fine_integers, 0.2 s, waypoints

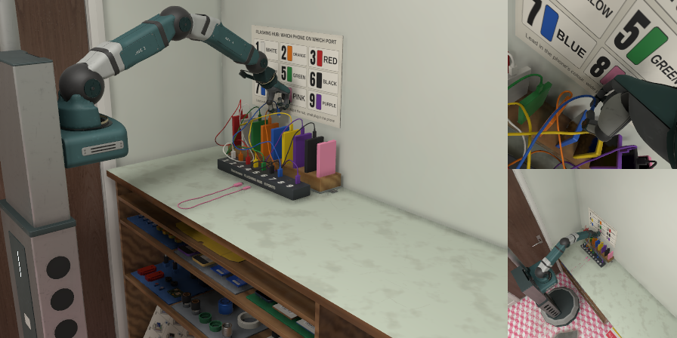R 815 120 212, 5 10 -99, 100 1 5, 2, tips 17 35 107, 19 58 107, 6 45 63. Base. Camera -550 -1573 732, 56 76 -32, 80 -60 -1
81504,11994,21245,-21823,-22037,-1635,163,1749,3456,10656,1899,5780,10741,629,4459,6312,0,0,0

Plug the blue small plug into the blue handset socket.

81384,11834,18845,-21818,-22036,-1680,0,1855,4248,10278,1984,4970,10249,626,4463,6460,1,0,-4
